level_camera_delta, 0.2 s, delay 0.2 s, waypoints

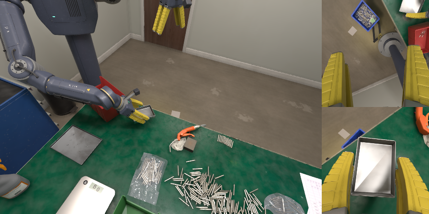R -52 674 532, 63 73 27, 38 1 -92, 82. L 59 310 736, 0 100 0, -78 0 -63, 110. Camera 756, 5 76 65, 100 -7 0

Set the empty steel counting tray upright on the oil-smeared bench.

R501534500499504503491 L500500500500500500501
